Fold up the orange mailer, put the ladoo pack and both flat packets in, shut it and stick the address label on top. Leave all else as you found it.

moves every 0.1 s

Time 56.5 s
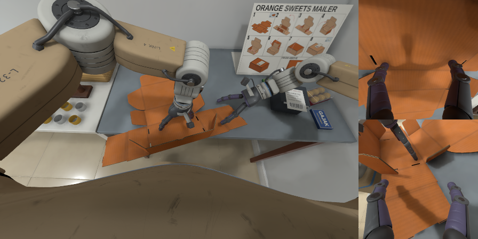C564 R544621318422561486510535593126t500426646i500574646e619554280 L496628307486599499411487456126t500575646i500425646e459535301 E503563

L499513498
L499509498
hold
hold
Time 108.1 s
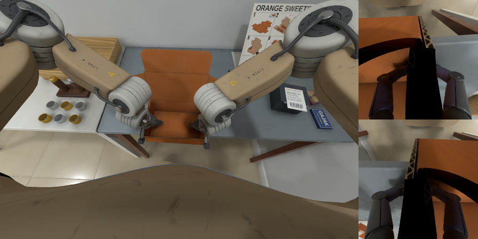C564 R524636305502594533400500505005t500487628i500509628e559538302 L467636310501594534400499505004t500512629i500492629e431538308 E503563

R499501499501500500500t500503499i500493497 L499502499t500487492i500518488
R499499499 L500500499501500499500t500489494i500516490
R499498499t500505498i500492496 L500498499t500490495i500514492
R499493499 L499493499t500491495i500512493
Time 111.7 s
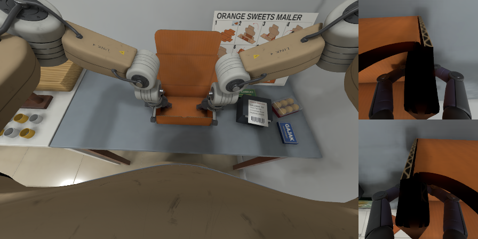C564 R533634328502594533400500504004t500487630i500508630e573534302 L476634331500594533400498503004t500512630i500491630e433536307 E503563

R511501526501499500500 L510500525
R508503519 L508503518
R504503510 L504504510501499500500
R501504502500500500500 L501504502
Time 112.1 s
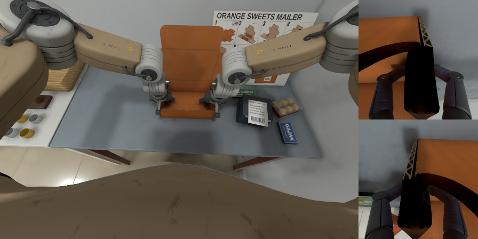C564 R536636335501594533400500503004t500487630i500508630e576534302 L479635338499594533400498502004t500512630i500491630e436538307 E503563

R500502499
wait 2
Rt500504498i500493497 Lt500495498i500507496
Rt500502499i500498499 Lt500498499i500503499
Rt500499500i500501500 Lt500501500i500499500
Rt500497500i500503500 L500500499t500503500i500497500
Rt500495500i500505500 Lt500505500i500495500
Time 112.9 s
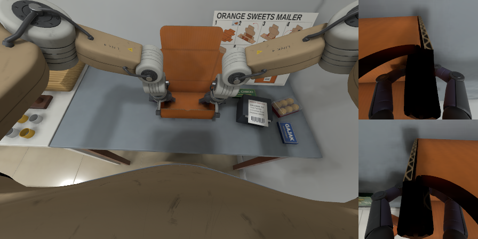C564 R536636335501594533400500503007t500486629i500510630e576535302 L479636338499594534400499502007t500513630i500490631e436538307 E503563

Rt500485501i500517500 Lt500515501i500484500
Rt500489501i500514500 Lt500511501i500486500
Rt500494501 Li500491500
Lt500501500
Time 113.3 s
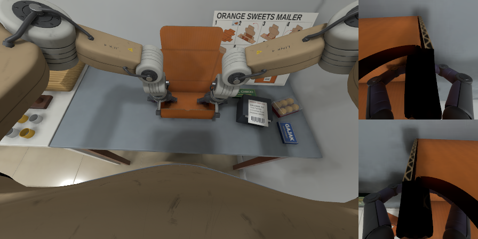C564 R536636335501594533400500503034t500474631i500524630e576535302 L479636338499594533400499502034t500526631i500476630e436539307 E503563

Rt500501500i500501501 Lt500500499
Rt500501499 Lt500499499
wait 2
R500498498 L499498498
R500494497 L499494497
R499484494 L500484495e497487501
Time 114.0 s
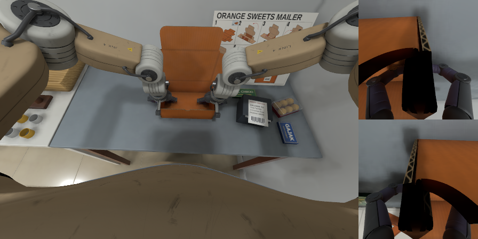C564 R536636335501594533400500503034t500475630i500525631e576535302 L479635338499594533400498502033t500525630i500475630e436538307 E503563

R499472490 L500471491e497478501
R500459486 L499458487500500500500
R499450485 L499451485
R502449485 L496450486
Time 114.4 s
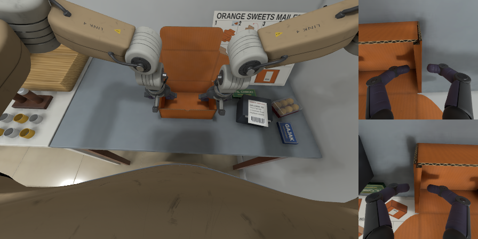C564 R536620330501594534400500503034t500475630i500525631e579524301 L479620333500594534400499502033t500525630i500475630e433527306 E503563

R504455487e508467491 L494455488e492464493
R503473492 L496473492e498474494
L498490496e499492498
R500498500
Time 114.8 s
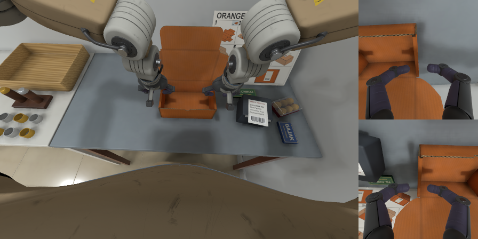C564 R537608327501594534400500503034t500475630i500525631e581514298 L477607330500594534400499502033t500525630i500475630e431516305 E503563

L500499500
hold
Lt500506506i500494506
Lt500517514i500479515
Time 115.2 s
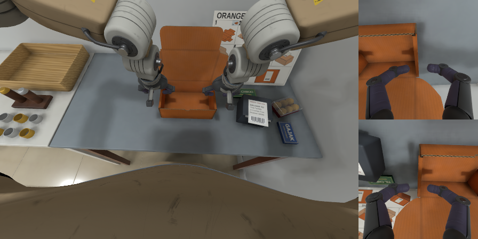C564 R537608327501594533400500503034t500475630i500525631e581514298 L477607330500594534400499502034t500526630i500475631e431516305 E503563

Lt500532516i500462516
Lt500537510i500460509
hold
Lt500517498i500487498
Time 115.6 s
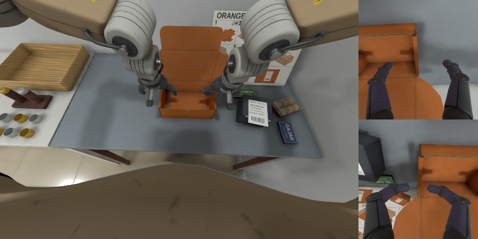C564 R537608327501594533400500503034t500475630i500525631e581514298 L477607330500594534400499502120t500567648i500430647e431516305 E503563

Lt500508498i500496499
hold
hold
Rt500494506i500505505
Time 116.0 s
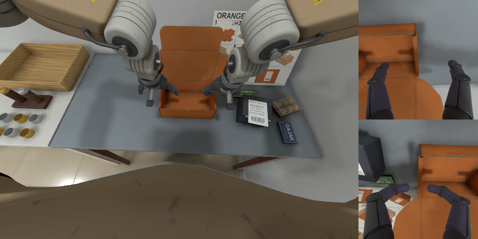C564 R537608327501594533400500503034t500475630i500525631e581514298 L477607330500594534400499502126t500575646i500426646e431516305 E503563

Rt500482514i500520514
Rt500468516i500537516
Rt500461509i500540509
Rt500472503i500527502
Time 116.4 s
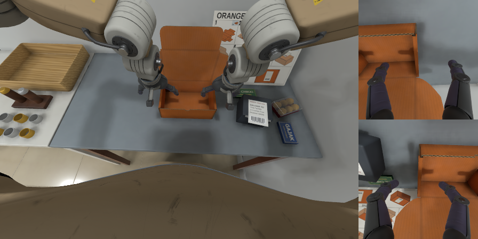C564 R537608327501594533400500503103t500442647i500561648e581514298 L477607330500594534400499502126t500575646i500426646e431516305 E503563

Rt500484499i500513499
hold
hold
R527499499500511500500t500505500i500494500 L490476500499515501500t500494500i500506500
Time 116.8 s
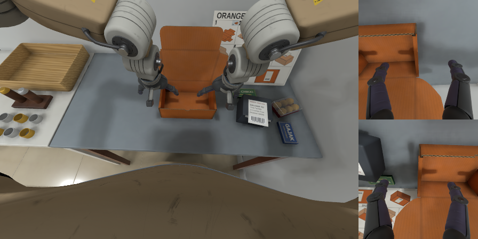C564 R538608327502594533400500504126t500426646i500574647e581514298 L477607330500594533400498505126t500574646i500426646e431516305 E503563

R555499500500522500500t500512500i500488500 L482453500498530502500t500487500i500512500
R567499500500527500500t500511500i500489500 L479446501498537502500t500488500i500512500
R566500500501527500500t500509499i500490499e538501486 L482452501497536502500t500491500i500511500e458474481
R566500501501527500500t500506499i500491499e535501484 L484459503497535502500t500494500i500511500
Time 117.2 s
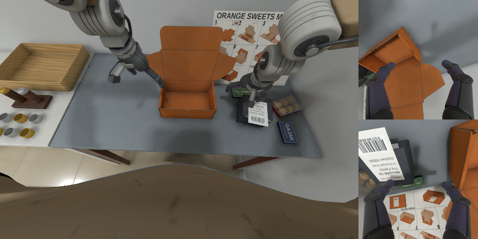C564 R567608328514594531409500542102t500440646i500559647e598514293 L469586331513595527416497554102t500560646i500441647e413504298 E503563

R566500501500528499500t500505500i500496500 L487466504497535502500t500495500i500511500
R566500502500528499500t500500501i500496501 L490477506498535502500t500495500i500511500
R567500502500528499500t500508502i500481501 L492484510498534503500t500493500i500511500
R567499501500528500500t500502500i500499500 L495489522498535503500t500492500i500512500
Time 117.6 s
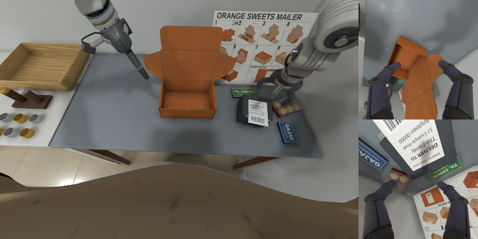C564 R592609329524594523430500572091t500444647i500551648e612517286 L466578334520597516447497585084t500554646i500453647e406500294 E503563

R565499501500527500500t500504500i500495500e519503485 L497493534497534503500t500492500i500512500
R560499501501525499500t500498499i500509499 L499496542497532502500t500492500i500512500
R554499501501522499500i500506499 L499498545498530501500t500492500i500512500e560503511
R542499500500517499500 L500496538500524501500t500492500i500512500e559508509
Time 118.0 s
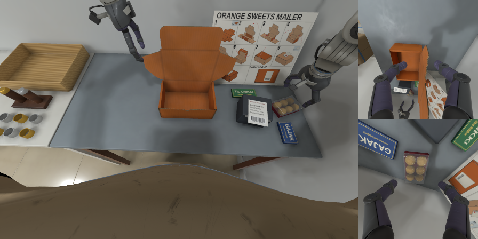C564 R620609330531594512464500593091t500445647i500553647e619519279 L465576352522598499496502600056t500542646i500469647e423501298 E503563

R520499499 L500494519502512501500t500489500i500510500
Lt500488500i500506500
R497497498501500499500 Lt500488500i500504500
Lt500498499i500505499
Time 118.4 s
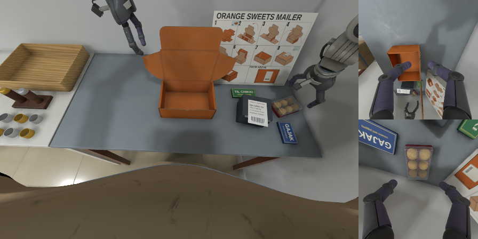C564 R623609330532594511468500595093t500445646i500554647e620519279 L465575355521598499503500600034t500528646i500478647e431502299 E503563

Lt500490497i500517495
Lt500496499i500504499
Lt500488497i500512495
L497500497t500502501i500493502
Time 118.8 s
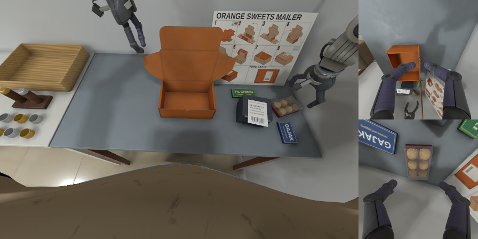C564 R623609330532594511468500595093t500445646i500554647e620519279 L465575355521598499503500600017t500521644i500487644e431502299 E503563

Lt500501502i500491503
hold
R499498499
Li500498500
R499500499t500501500i500499500
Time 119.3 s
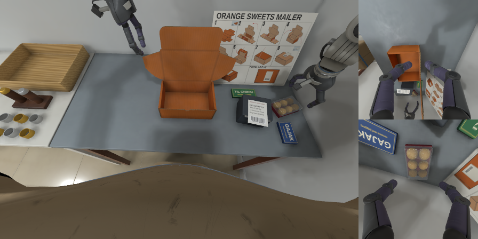C564 R623609330532594511468500595093t500445646i500554647e620519279 L465576355521598499503500600027t500522646i500479647e431502299 E503563

R501516500t500505500i500494501
R503533500t500502500i500498500
R503535500t500504500i500494500
R501529499t500499500i500501500e498523506
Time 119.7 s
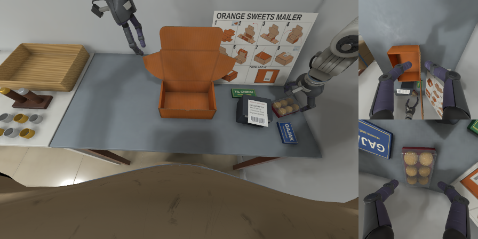C564 R624619330532594511468500595086t500448646i500551647e620526281 L465576355521598499502500600027t500522646i500478647e431502299 E503563

R500522498i500502500e499520504
R499518498e499519504
R499511499e498513504
R499508498e498510502
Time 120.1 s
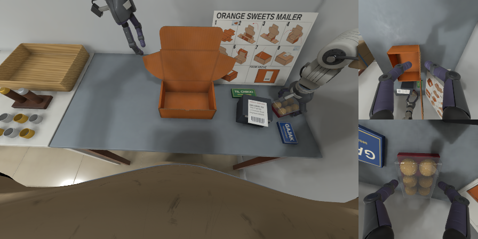C564 R625629331532594511468500595088t500447646i500552647e620533282 L465575355521598499502500600027t500522646i500478647e430502299 E503563

R499503499e498506502
Re499504501
hold
hold
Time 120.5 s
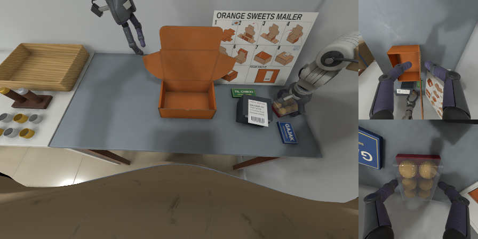C564 R625630331532594511468500595088t500447646i500552647e620534282 L465575355521598499502500600027t500522646i500478647e431502299 E503563

hold
hold
R499498498
R499497498
R499497498
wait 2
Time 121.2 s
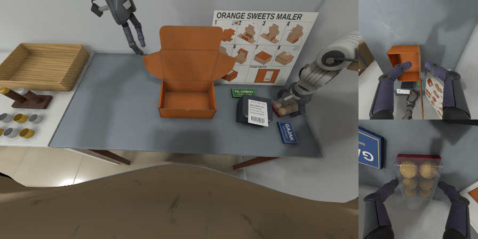C564 R624630330532594511468500595088t500447646i500552647e620534282 L465575355521598499502500600027t500522646i500478647e431502299 E503563

Rt500505500i500496500
Rt500506500
Ri500496500
Ri500496500
Ri500495500
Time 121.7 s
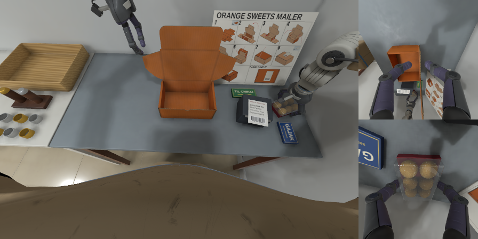C564 R625630330532594511468500595077t500453646i500547647e620534282 L465575355521598499502500600027t500522646i500478647e431502299 E503563

hold
Rt500502500i500495500
Rt500503500i500495500
Ri500495500
Rt500499500i500499500
Rt500502500i500494500
Rt500507499i500489499
Rt500509499i500486498
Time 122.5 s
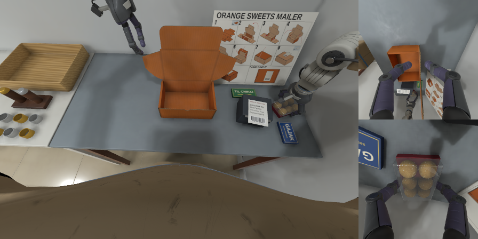C564 R624630330532594511468500595071t500454646i500542647e620534282 L465575355521598499502500600027t500522646i500478647e431502299 E503563

Ri500488498
Rt500511499i500486498
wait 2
R499484499
R498468499500499500500
R490452499500497500500
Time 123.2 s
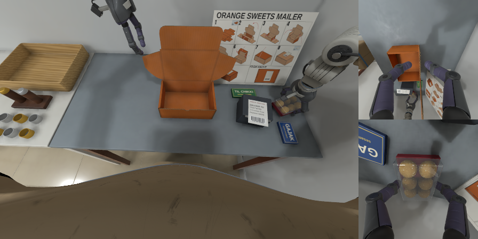C564 R624624330532594511467500594069t500455646i500541647e621531280 L465575355521598499502500600027t500522646i500478647e430502299 E503563

R480443499500495500500e495468500
R465450500500490500500e487464505
R452463501499486499500e478465511 L498500498
R444480501499484499500e474477516
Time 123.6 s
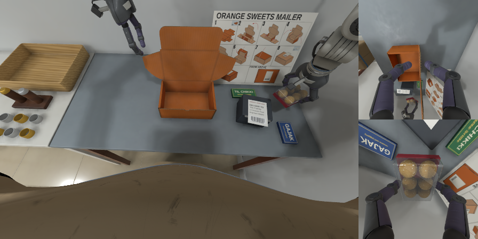C564 R611605331530594516454500589069t500455646i500541647e617517281 L464576355521598499503500600027t500522646i500478647e430502299 E503563

R440492501500483500500e470485519
R433498501500481500500e464487522
R428498501499479500500e459489523
R423498501499478501500e455495523
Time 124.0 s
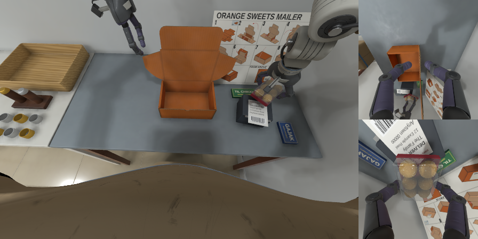C564 R584603332526594524432500573069t500455646i500541647e603511289 L465576355521598499502500600027t500522646i500478647e431502299 E503563

R418499501500476501500e450499522
R418498502500475500500e447500519
R418498502500475500500e445501515
R421499502500476501500e447503510
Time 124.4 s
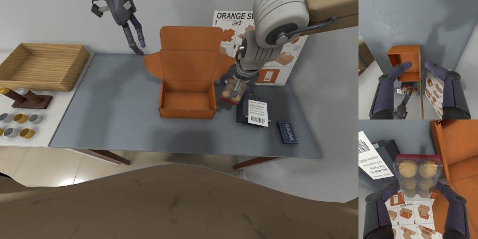C564 R549603333516594530410501545069t500455646i500541647e581510297 L465576355521598499502500600027t500522646i500478647e431502299 E503563

R427498501500477501500e451503505
R433498501500479501500
R441498501500482501500
R452499501500485501500
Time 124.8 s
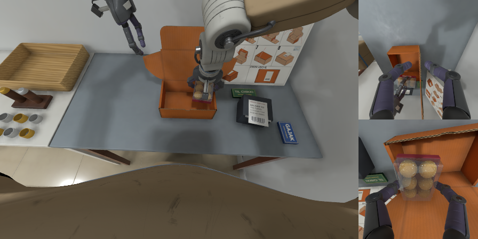C564 R520603334506594533401501515069t500455646i500541647e561511298 L465576355521598499502500600027t500522646i500478647e431502299 E503563

R463498501501488501500
R477498500501493501500
R487501499500496501500
R495512499
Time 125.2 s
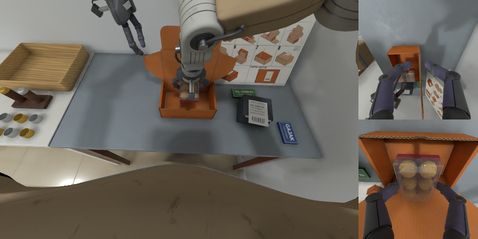C564 R508604334501594534400500503069t500455646i500541647e553513297 L465576355521598499502500600027t500522646i500478647e431502299 E503563

R500523499
R501534499501500500500
R501540499
R501537499e498533505
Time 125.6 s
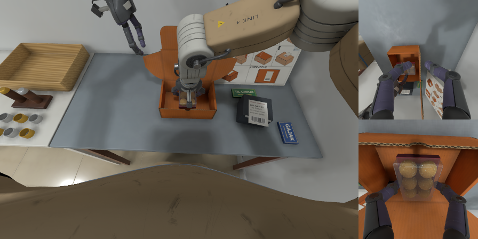C564 R507618334501594534400500502069t500455646i500541647e551523299 L465576355521598499502500600027t500522646i500478647e431502299 E503563

R501531498e500531504
R502523498e500526502
R501514498e501517501
R501506498e501511501
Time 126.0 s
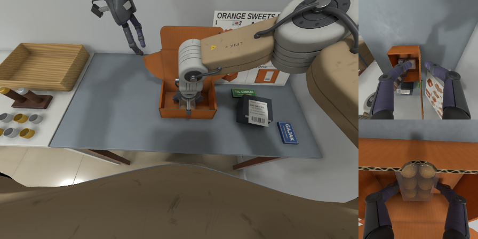C564 R508629334501594534400500502069t500455646i500541647e551534300 L465576355521598499502500600027t500522646i500478647e431502299 E503563

Re499503500
hold
hold
hold
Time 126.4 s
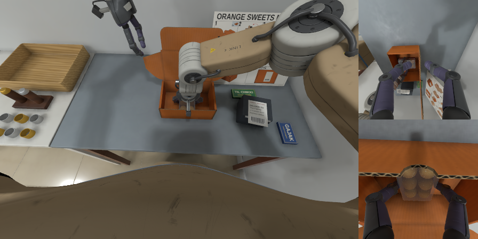C564 R508630334501594534400500502069t500455646i500541646e551535300 L465576355521598499502500600027t500522646i500478647e431502299 E503563

hold
Rt500505500i500493500
Rt500499500i500499500
Rt500498500i500502500
Rt500496500i500504500
Rt500493500i500509500
R501499499t500495500
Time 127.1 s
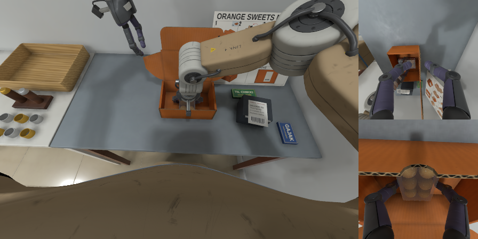C564 R508630334501594534400500502079t500450646i500546647e551535300 L465576355521598499502500600027t500522646i500478647e431502299 E503563

Rt500499500i500505500
hold
R501493499
R501483499
